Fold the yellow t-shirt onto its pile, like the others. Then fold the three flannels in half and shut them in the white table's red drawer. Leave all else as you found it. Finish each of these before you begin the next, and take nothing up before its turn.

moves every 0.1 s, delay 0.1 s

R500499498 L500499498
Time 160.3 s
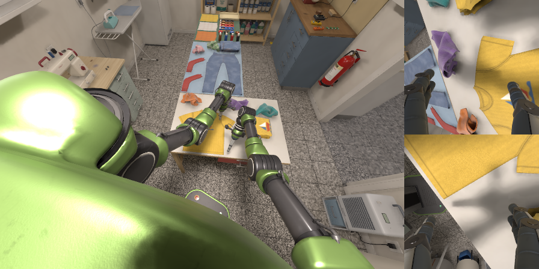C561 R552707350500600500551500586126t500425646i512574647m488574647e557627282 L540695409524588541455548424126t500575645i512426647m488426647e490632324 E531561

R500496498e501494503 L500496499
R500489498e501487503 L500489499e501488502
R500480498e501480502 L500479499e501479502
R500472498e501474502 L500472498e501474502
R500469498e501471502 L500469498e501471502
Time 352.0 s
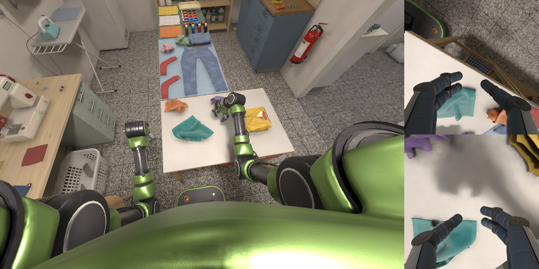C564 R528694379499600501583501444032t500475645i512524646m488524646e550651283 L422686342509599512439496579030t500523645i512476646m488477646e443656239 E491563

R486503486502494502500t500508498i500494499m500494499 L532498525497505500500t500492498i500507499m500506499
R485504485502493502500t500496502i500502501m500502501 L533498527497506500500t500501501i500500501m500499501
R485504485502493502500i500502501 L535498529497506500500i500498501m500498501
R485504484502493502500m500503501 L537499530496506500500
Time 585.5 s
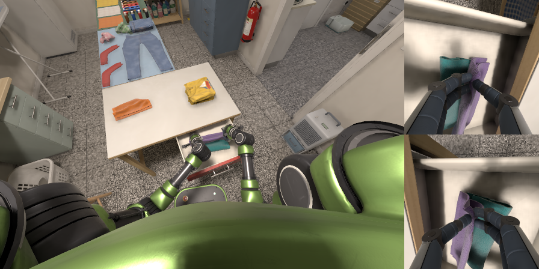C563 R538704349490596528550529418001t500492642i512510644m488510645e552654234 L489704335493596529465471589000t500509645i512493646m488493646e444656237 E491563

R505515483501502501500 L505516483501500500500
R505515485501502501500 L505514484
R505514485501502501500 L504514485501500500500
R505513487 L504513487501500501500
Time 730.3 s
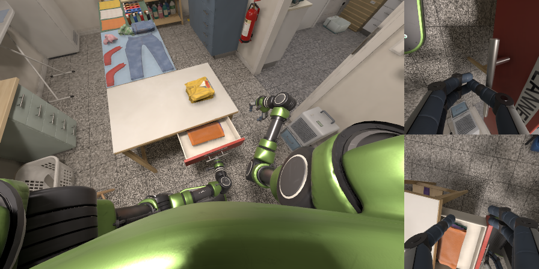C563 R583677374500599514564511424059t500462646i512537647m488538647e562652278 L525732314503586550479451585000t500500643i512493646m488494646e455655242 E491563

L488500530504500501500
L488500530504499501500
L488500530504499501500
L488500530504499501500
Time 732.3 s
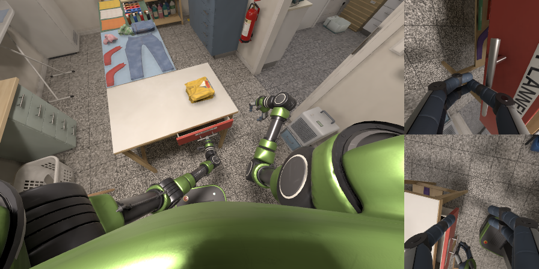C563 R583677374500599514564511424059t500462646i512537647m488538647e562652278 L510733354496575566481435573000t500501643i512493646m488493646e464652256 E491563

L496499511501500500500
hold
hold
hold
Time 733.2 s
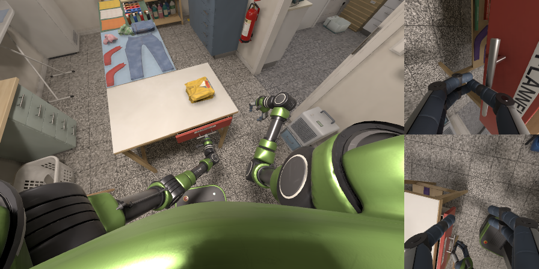C563 R583677374500599514564511424059t500462646i512537647m488538647e562652278 L508733358496574567482433572000t500501643i512493646m488493646e465651259 E491563

L497498509
L497498509i500502499
L497498509m500501500
L497498510
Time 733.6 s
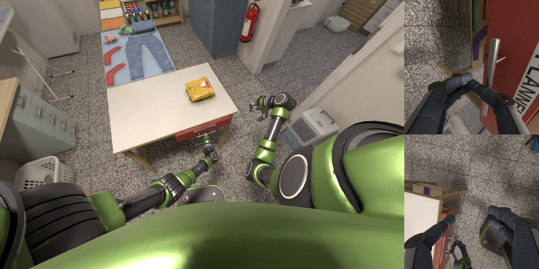C563 R583677374500599514564511424059t500462646i512537647m488538647e562652278 L507733360496574567482433572000t500501643i512493646m488493646e466650260 E491563

L497498510
L497498510
L497498509
L496499509
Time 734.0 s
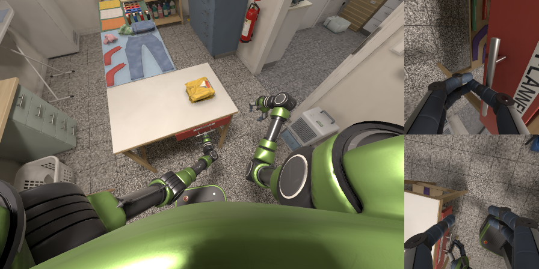C563 R583677374500599514564511424059t500462646i512537647m488538647e562652278 L506733362496574567482433572000t500501643i512494646m488493646e467649262 E491563

L496499509
L496498508i500501500
L497498508m500501500
L496499509
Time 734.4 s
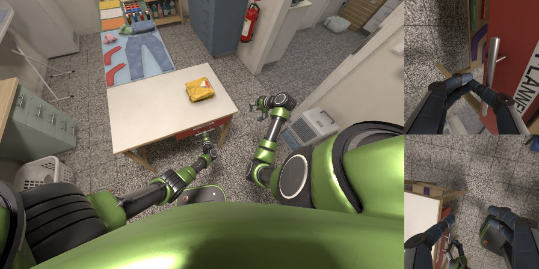C563 R583677374500599514564511424059t500462646i512537647m488538647e562652278 L505733364496574567482433572000t500500642i512493646m488493646e467649264 E491563

L500499499
hold
hold
hold
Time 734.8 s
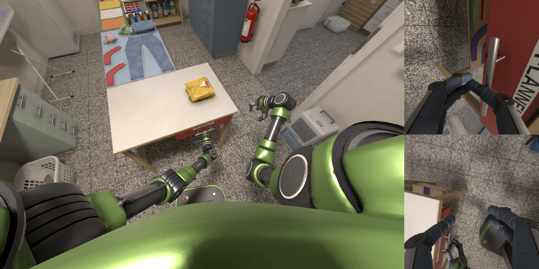C563 R583677374500599514564511424059t500462646i512537647m488538647e562652278 L505733364496574567482433572000t500500642i512493647m488493647e467649264 E491563

hold
hold
L503497491t500504502i500500499m500500499
L506496480t500515503i500491501m500491501
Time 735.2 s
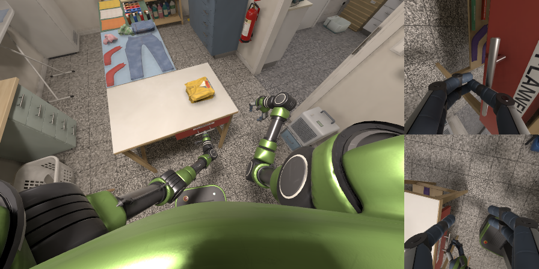C564 R583677374500599514564511424059t500462646i512537647m488538647e562652278 L505733364496574567482433572000t500501643i512493646m488493647e467649263 E491563

L509495470t500526503i500478501m500478501
L509494464t500534501i500474501m500474501
L508492463t500527500i500476500m500476500
L506490464499499499500i500484499m500484499
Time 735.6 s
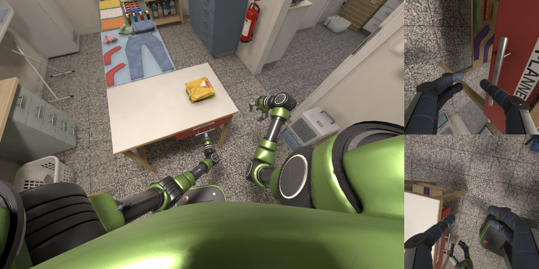C564 R583677374500599514564511424059t500462646i512537647m488538647e562652277 L509732355496574567482434572038t500529646i512474647m488473648e464651257 E491563

L502487465496498499500
L498484465494497498500t500502500
L492480463493497498500i500499500m500499500
L487476462492497498500t500499500
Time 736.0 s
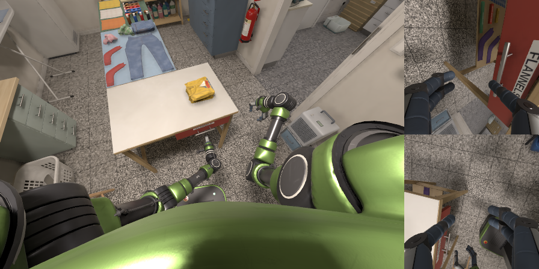C564 R583677374500599514564511424059t500462646i512537647m488538647e562652278 L509728344495577564479437575061t500540645i512462647m488462647e458654248 E491563

L482473461491497497500
L477470462491497497500
L472468464491497497500
L468467467491497497500
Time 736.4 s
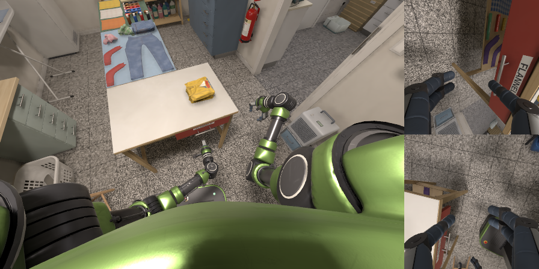C563 R583677374500599514564511424059t500462646i512537647m488538647e562652278 L504719332496583556475445579060t500539645i512462647m488462647e446656239 E491563

L466467472491496498500
L464468478491496498500
L463469482491495499500
L462471484492495499500
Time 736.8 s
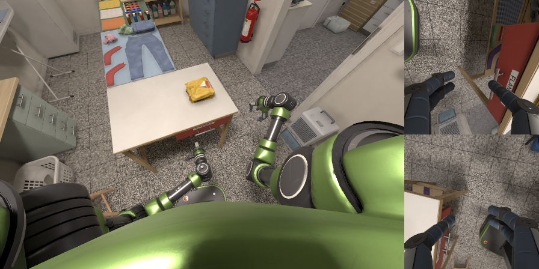C563 R584677374500599514564511424059t500462646i512537647m488538647e563652278 L493709323496588547470454584060t500539645i512462647m488462647e435656230 E491563

L461472485492494499500
L460473486493494499500
L460473486493495500500
L461474486493495500500
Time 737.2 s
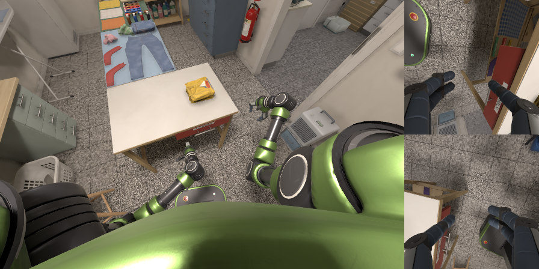C563 R584677374500599514564511424059t500462646i512537647m488538647e563652278 L481700319495592539464462585060t500539645i512462647m488462647e429654222 E491563

L462475486493495500500
L463477486494495500500
L464479487494495500500
L465480487495496500500
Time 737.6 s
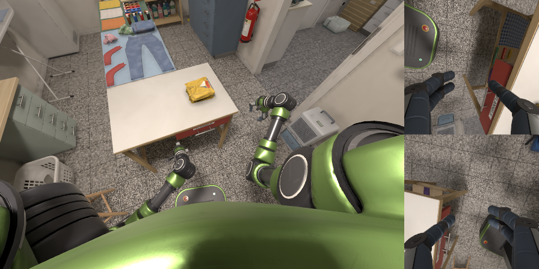C563 R584677374501599514564511424059t500462646i512537647m488538647e563652278 L469693314493595532460468586060t500539645i512462647m488462647e426652215 E491563

L467481488495496500500
L470483489496497500500
L473485490496497500500
L476487491496497500500
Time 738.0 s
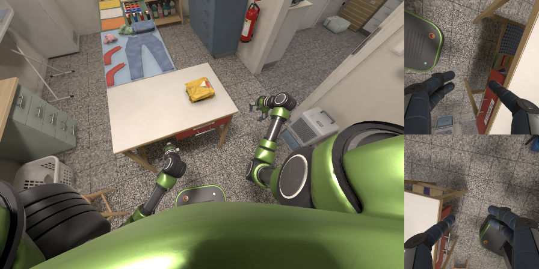C563 R584677374501599514564511424059t500462646i512537647m488538647e563652278 L458687311492596526456473586060t500539645i512462647m488462647e426651209 E491563

L483491493
hold
hold
hold
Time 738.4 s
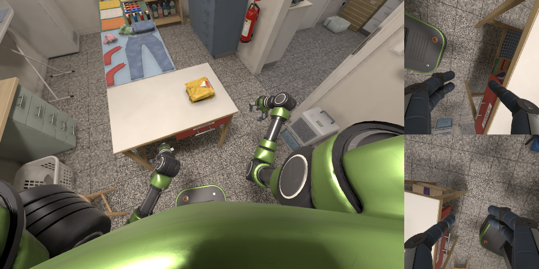C563 R584677374501599514564511424059t500462646i512537647m488538647e563652278 L453685309492597523454476586060t500539645i512462647m488462647e427650205 E491563

hold
hold
L500499499
hold
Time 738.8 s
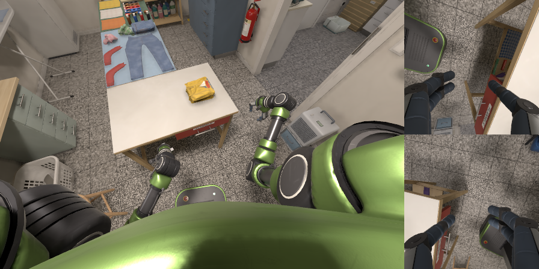C563 R584677374501599514564511424059t500462646i512537647m488538647e563652278 L453684309492597523454476586060t500539645i512462647m488462647e427650205 E491563

hold
hold
hold
hold
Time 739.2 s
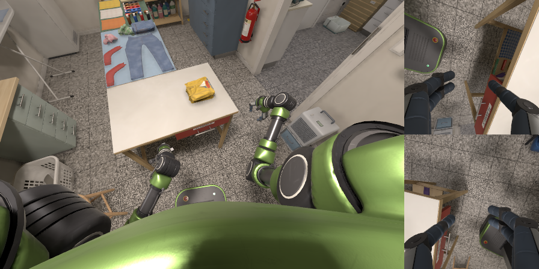C563 R584677374501599514564511424059t500462646i512537647m488538647e563652278 L453684309492597523454476586060t500539645i512462647m488462647e427650205 E491563

done
